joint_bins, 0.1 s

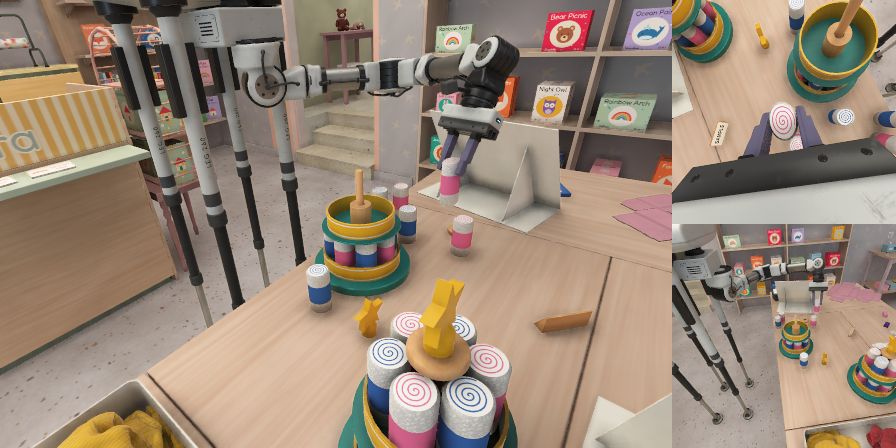R joints -59 87 81 89 64 89 70, 758 32 1008, -11 -49 -87, -98 22 0, 33. Torso joints 674. Base. Camera 1027 -643 1274, -58 66 -49, 77 63 -6

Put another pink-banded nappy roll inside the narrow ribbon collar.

130 128 127 131 126 133 136 70 128 128 128 128
